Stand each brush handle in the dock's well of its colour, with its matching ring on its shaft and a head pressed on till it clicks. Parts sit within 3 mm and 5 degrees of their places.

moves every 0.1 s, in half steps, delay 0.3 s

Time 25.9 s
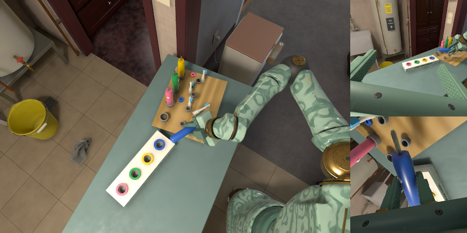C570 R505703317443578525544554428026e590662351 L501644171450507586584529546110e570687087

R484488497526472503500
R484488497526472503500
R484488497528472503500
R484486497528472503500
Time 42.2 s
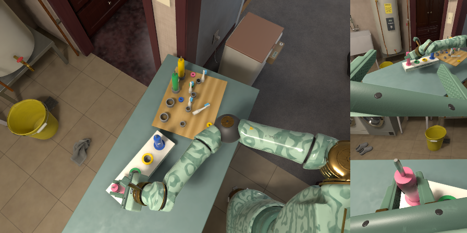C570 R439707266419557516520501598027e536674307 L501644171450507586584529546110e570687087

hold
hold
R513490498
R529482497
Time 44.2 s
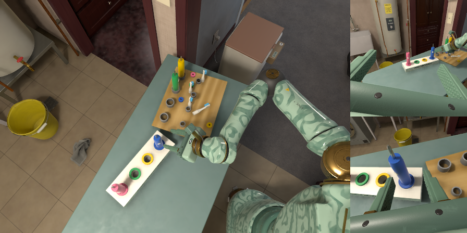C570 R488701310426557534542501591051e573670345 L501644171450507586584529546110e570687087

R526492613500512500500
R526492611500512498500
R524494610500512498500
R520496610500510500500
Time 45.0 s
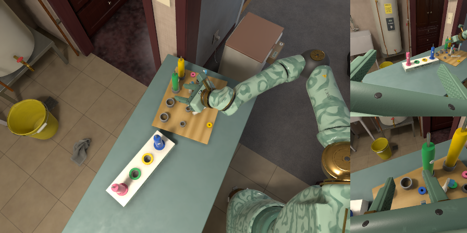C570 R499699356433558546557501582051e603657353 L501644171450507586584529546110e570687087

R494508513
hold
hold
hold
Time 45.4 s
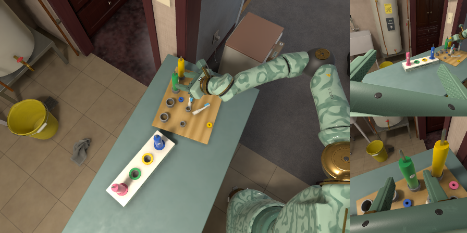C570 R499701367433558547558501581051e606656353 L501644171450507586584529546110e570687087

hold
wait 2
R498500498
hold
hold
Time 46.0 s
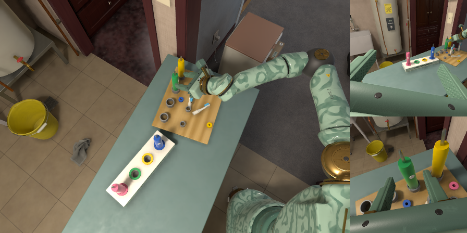C570 R499701367434558548559501581051e606656353 L501644171450507586584529546110e570687087

hold
R493506505
R484514511
R474522518
R470524521
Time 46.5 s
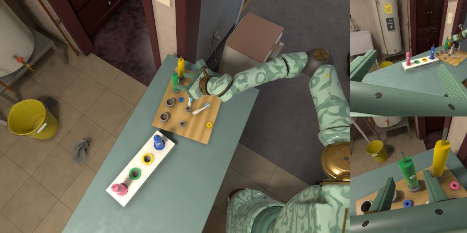C570 R499701367434558548559501581051e605656353 L501644171450507586584529546110e570687087

R472522519
R479516516
R488510510
R493504505
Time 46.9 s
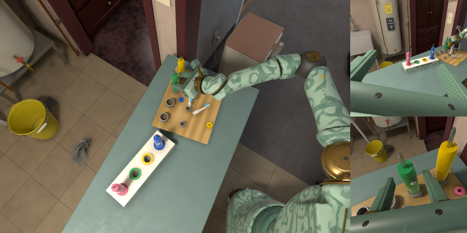C570 R494705370434558548559501581051e601659353 L501644171450507586584529546110e570687087

hold
hold
hold
R500498500500500500460
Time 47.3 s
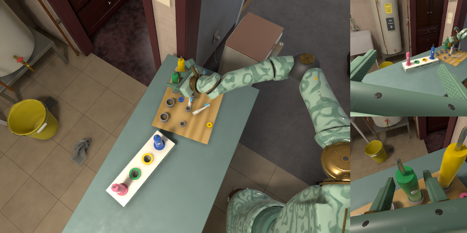C570 R491708373434558548558500581051e597661353 L501644171450507586584529546110e570687087

R500500500500500500460
R500500500500500500460
R502500498500500500490
R502492498500500500490
R502478500500500500490
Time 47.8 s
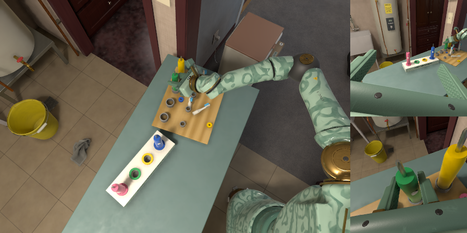C570 R490708373434558548559501581027e597661353 L501644171450507586584529546110e570687087

R500450500
R500420498
R501400492500496500500
R500390488500494500500
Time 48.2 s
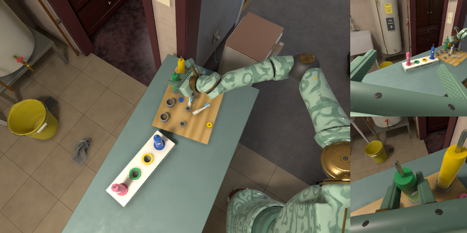C570 R490706373433558548558501581027e598661353 L501644171450507586584529546110e570687087

R498390479502492502500
R494392466502492502500
R491398451500492500500
R485408436500490500500e466488498
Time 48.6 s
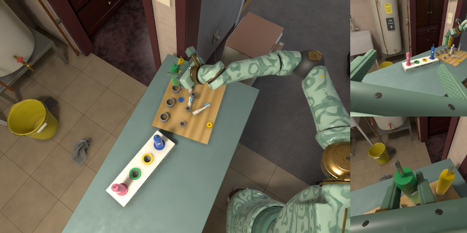C570 R491688372433558546557500582027e599657353 L501644171450507586584529546110e570687087

R478422421500490500500e454486494
R474436410500490502500
R469454401500488502500
R466470396500488500500
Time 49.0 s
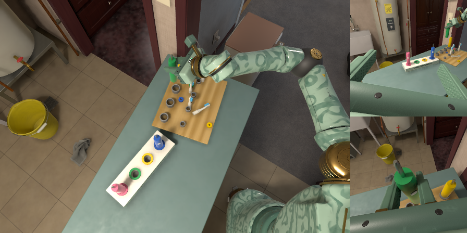C570 R489668362430558542551500586027e595655353 L501644171450507586584529546110e570687087

R463482393500488500500
R461494393500488500500
R460502395500488502500
R458510397500488502500e432502469
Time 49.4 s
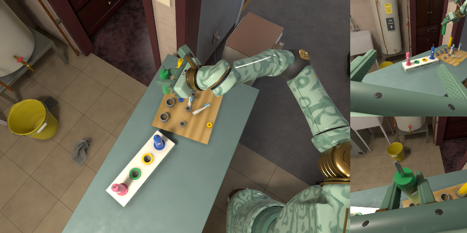C570 R482658343427558536544500590027e583653350 L501644171450507586584529546110e570687087

R458520399500488500500e433502465
R455526400500488500500e437506464
R455534404500488500500
R454542406500488500500
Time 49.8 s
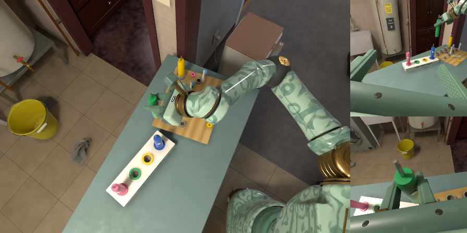C570 R474658321424557530537501593027e569654345 L501644171450507586584529546110e570687087

R455550412500488500500
R456556419500490502500
R457568425500490502500
R459576434500492500500
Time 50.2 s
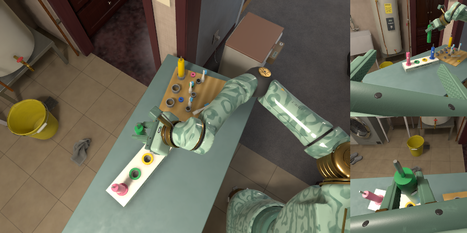C570 R464666301422558524529500596027e555656336 L501644171450507586584529546110e570687087

R467582449500494500500
R476582465500494500500
R487572481
R497550493
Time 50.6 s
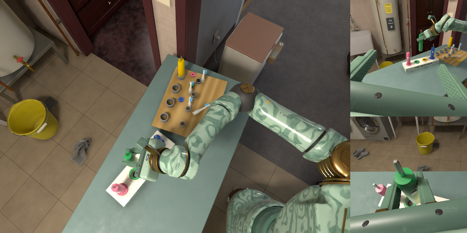C570 R454679285420557518523500597027e546663326 L501644171450507586584529546110e570687087

R502528498
hold
R502500502
hold
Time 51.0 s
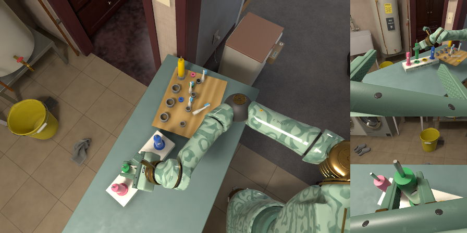C570 R450694280420558516520500598027e544670322 L501644171450507586584529546110e570687087

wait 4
R504496501
hold
R502496500
hold
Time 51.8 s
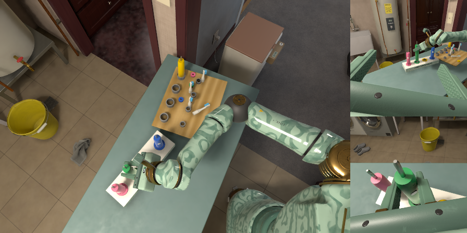C570 R450695280420558516520500598027e544671322 L501644171450507586584529546110e570687087

hold
R500502500
R500508500
R500510498
R502510498498500500500
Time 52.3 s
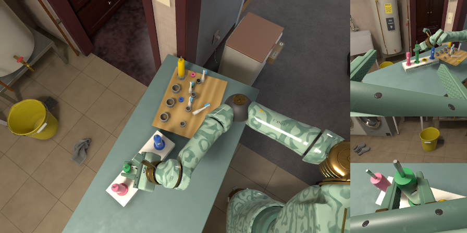C570 R450695280420558516520500598027e544671323 L501644171450507586584529546110e570687087

R502508500
R500508502
R500508500
R502510498
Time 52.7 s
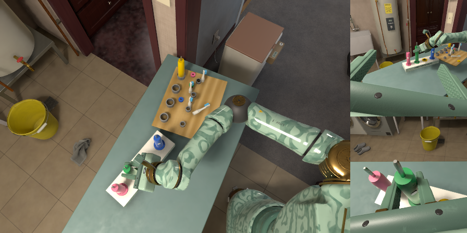C570 R450698280420558516520501598027e545672322 L501644171450507586584528546110e570687087

R502510498
R502510500
R502510500
R502508500
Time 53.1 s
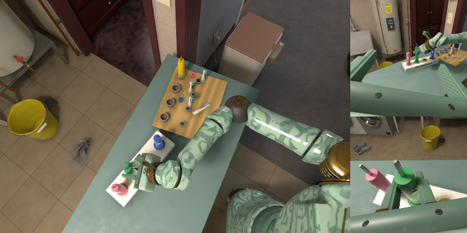C570 R450700280420558516520501598027e545673322 L501644171450507586584529546110e570687087

R502508500
R502508498
R502510498
R502510500
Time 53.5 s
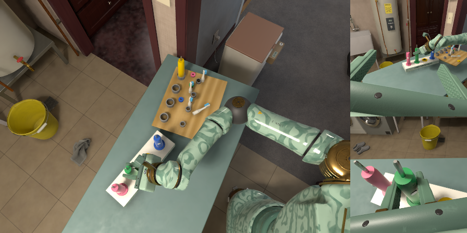C570 R450703280420558516520501598027e545674322 L501644171450507586584529546110e570687087

R502510500
R502508500
R502508500
R500508500500500500524
